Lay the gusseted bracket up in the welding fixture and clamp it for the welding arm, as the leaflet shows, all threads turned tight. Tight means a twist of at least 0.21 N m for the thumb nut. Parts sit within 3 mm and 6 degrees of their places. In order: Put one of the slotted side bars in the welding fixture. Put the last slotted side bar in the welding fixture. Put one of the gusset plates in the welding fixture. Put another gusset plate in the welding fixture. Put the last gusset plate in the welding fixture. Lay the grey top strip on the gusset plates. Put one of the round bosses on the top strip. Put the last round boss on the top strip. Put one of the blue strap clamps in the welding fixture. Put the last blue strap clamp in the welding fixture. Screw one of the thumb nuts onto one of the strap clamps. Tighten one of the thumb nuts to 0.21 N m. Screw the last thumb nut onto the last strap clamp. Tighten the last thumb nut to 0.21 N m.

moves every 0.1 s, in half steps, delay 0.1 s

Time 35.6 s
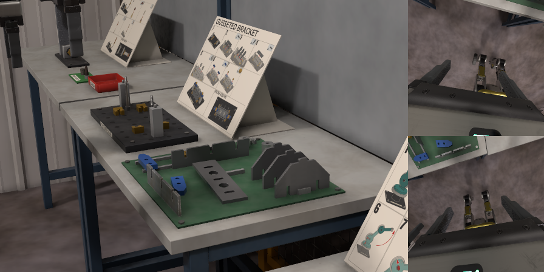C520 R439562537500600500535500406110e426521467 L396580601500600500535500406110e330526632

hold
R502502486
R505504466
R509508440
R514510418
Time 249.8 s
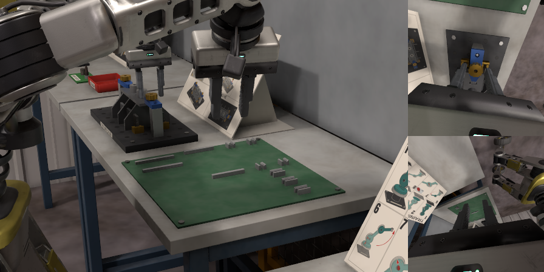C520 R506577479493592540401499484030e449542422 L461621674500600500411501454042e391551667

L500502500500442500500
L500504500500480500500
L500504500
hold
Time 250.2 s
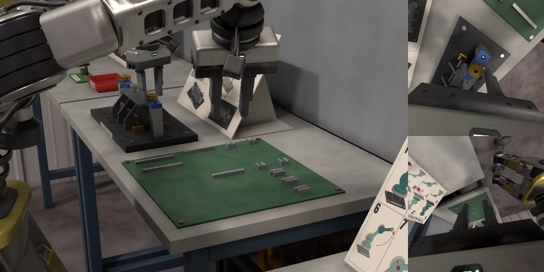C520 R506577479493592540401499484030e449542422 L461622674501600500426501432042e391551667

hold
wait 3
L500502500
hold
hold
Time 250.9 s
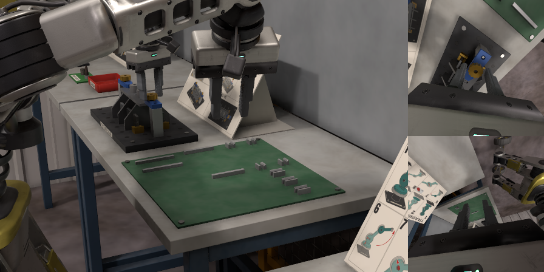C520 R506577479493592540401499484030e449542422 L461622674501600500426501433042e391551667

hold
L500500500500540500460
L500500500500582500460
L500500500499596502468
L500500500500596500500
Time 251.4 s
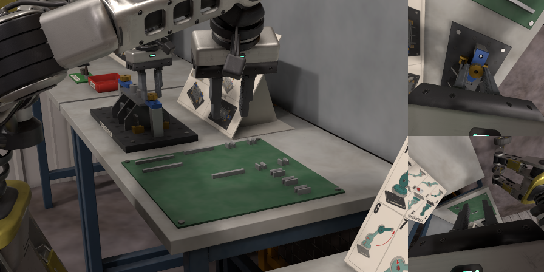C520 R506577479493592540401499484030e449542422 L462622674501600500409501458031e391551667

L500500500500596500500e497508501
L500500500500592500500
L500500500500570500500
L500500500500546500500
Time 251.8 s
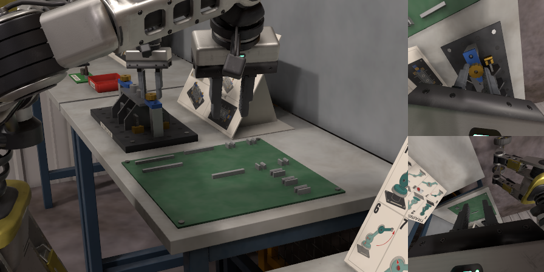C520 R506577479493592540401499484030e449542422 L462623674500600500404501529031e391552667

L498500499500534500500
L498500499500532500500
L498500499500532500500
L500500500500532500500
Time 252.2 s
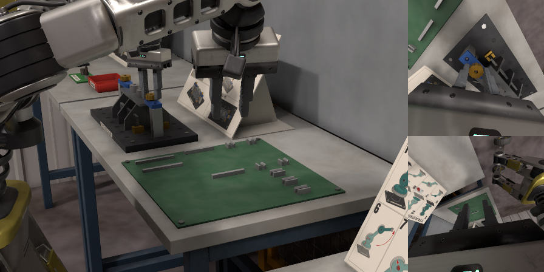C520 R506577479493592540401499484030e449542422 L462623674500600500418501557031e391552667

L500500500500532500500
L498500499500530500500
L498500499500530500500
L498498499500532500500
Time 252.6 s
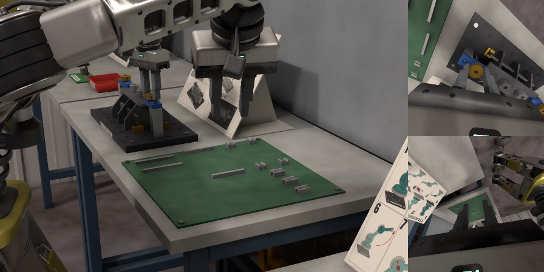C520 R506577479493592540401499484030e449542422 L462623674500600500436501577031e391552667

L498498499500532500500
L498498499502536501500
L498498499502560501500
L498498499500584500500e496510501
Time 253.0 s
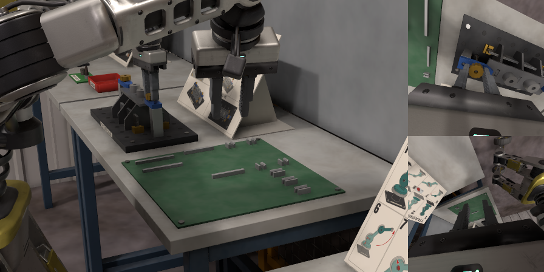C520 R506577479493592540401499484030e449542422 L462623674500600500461500592031e391552667

L498498499500594500500
L498498499500596500500
L498498499500596500500
L498498499500592500500
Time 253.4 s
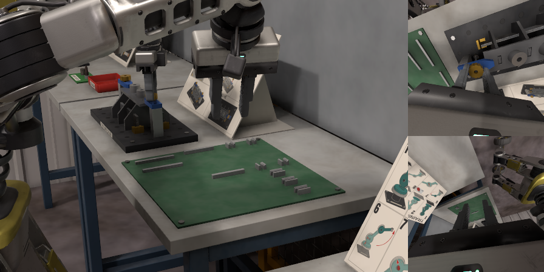C520 R506577479493592540401499484030e449542422 L462623674500600500531500595031e391553667

L500498500500570500500
L500498500500546500500
L500498500500534500500
L498498499500532500500
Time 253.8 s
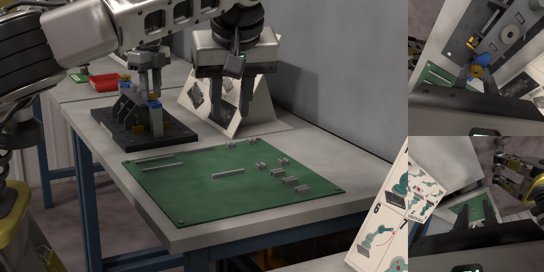C520 R506577479493592540401499484030e449542422 L462623674500600500571500571031e391553667

L498498499501532498500
L500498500500534500500
L500498500500534500500
L500498500500532500500
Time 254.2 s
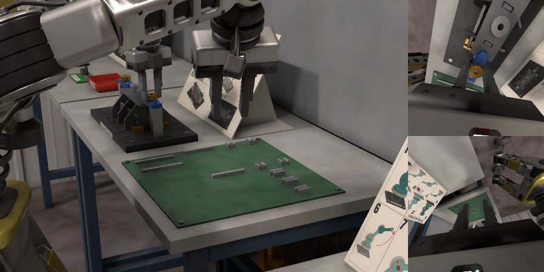C520 R506577479493592540401499484030e449542422 L461623674500600500584500554031e391553667

L500498500500532500500
L500498500500534500500
L500500500500498500500
hold
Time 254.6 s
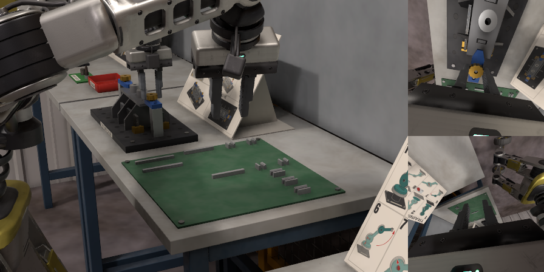C520 R506577479493592540401499484030e449542422 L461623674500600500595500532030e391553667

hold
hold
hold
L500500500500530500500
L500500500500560500500
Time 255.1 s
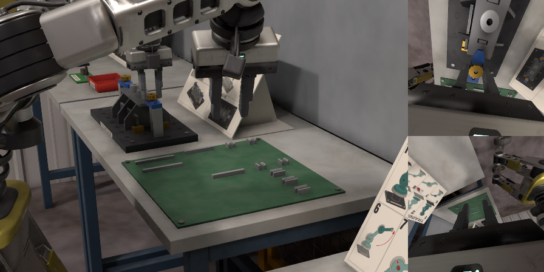C520 R506577479493592540401499484030e449542422 L462623674500600500594500535030e391553667

L500500500500574500500
L500500500500576500500
L500500500500576500500
L501500498500572500500
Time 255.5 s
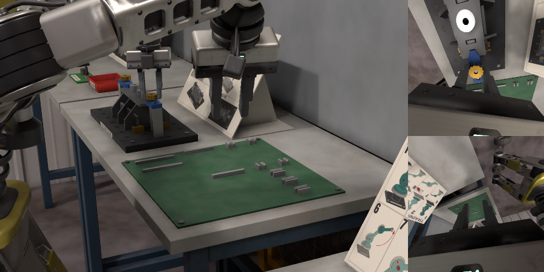C520 R506577479493592540401499484030e449542422 L462623674500600500599500483032e391553667

L498500499500544500500
L500500500500516500500
L500500500500504500500
hold
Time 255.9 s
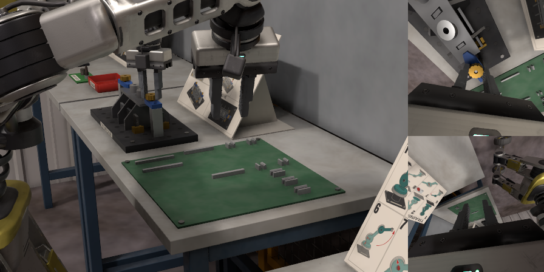C520 R506577479493592540401499484030e449542422 L462623674500600499590500457031e391553667

L500500500500504500500
L500500500500528500500
L500500500500556500500
L500500500500568500500e497508501
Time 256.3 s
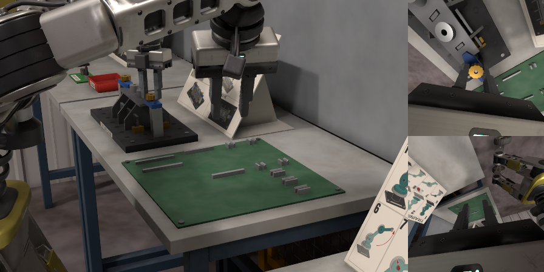C520 R506577479493592540401499484030e449542422 L462623674500600500586500450031e391553667

L500500500501572498500
L500500500500572500500
L498500499500566500500
L500500500500540500500
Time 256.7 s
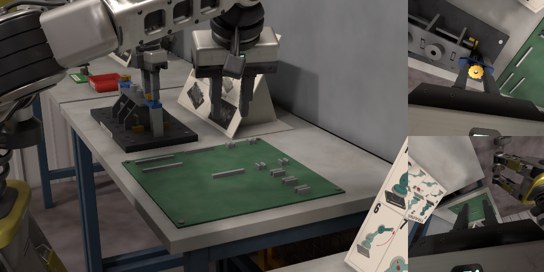C520 R506577479493592540401499484030e449542422 L461623674500600500550500413030e391554667

hold
hold
L500500500500502500539
hold
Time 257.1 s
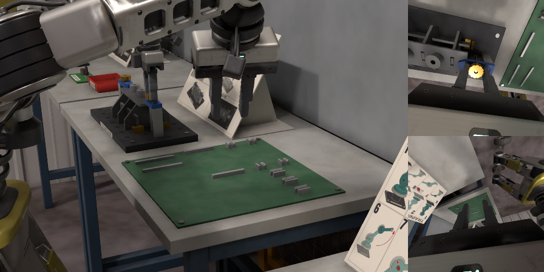C520 R506577479493592540401499484030e449542422 L461623674500600500534500406031e391554667

hold
hold
L500496500
L500474500
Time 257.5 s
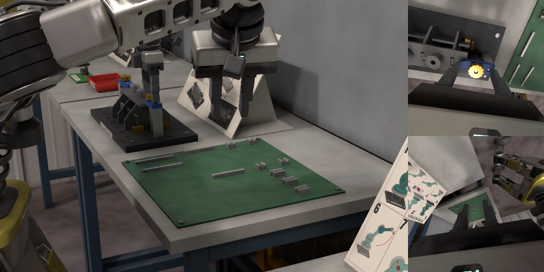C520 R506577479493592540401499484030e449542422 L461623674500600500534500406070e391554667

L498448499
L485426500
L471412499
L447416496e448480477
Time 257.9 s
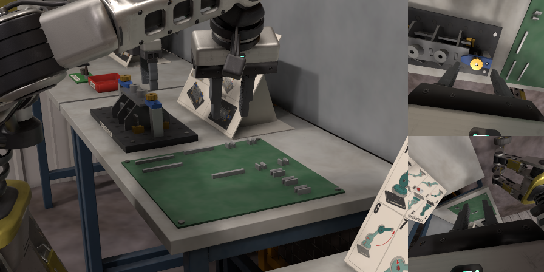C520 R506577479493592540401499484030e449542422 L459610674500600500534500406070e387551665

L427432493e433480468
L430450495500500500500e438480465
L446468497
L467482498
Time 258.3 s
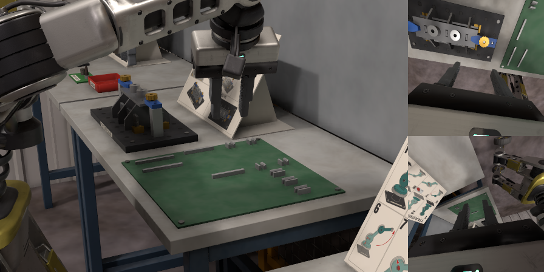C520 R506577479493592540401499484030e449542422 L445596673501600500534500406070e374547658

L484492499
L494498500
hold
L500500500
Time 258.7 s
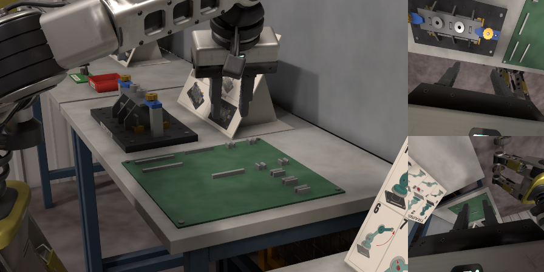C520 R506577479493592540401499484030e449542422 L442594673500600500534500406070e372546657

hold
hold
hold
hold
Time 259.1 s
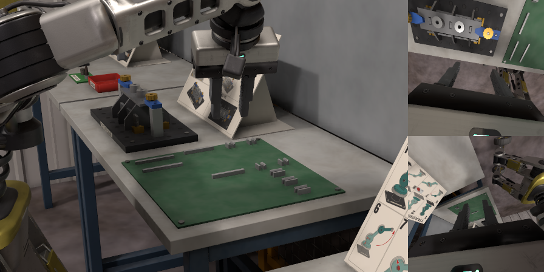C520 R506577479493592540401499484030e449542422 L442594673500600500534500406070e372546657

hold
hold
hold
hold
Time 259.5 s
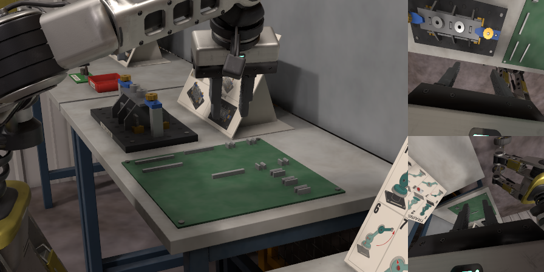C520 R506577479493592540401499484030e449542422 L442594673500600500534500406070e372546657

done
